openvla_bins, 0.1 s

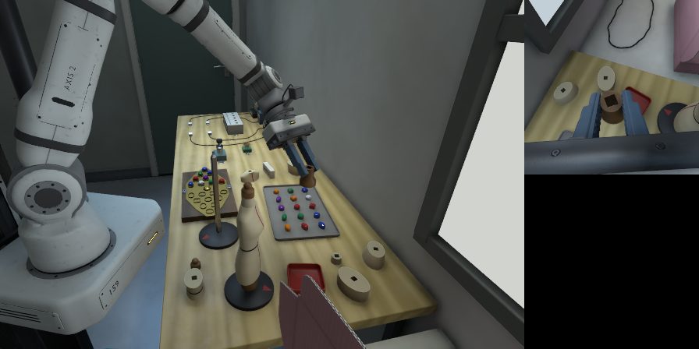R 102 -13 665, 44 88 -17, -79 29 -54, 23. Base. Camera 562, 1 -88 -47

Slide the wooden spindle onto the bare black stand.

114 117 131 128 137 133 32 128 128 128
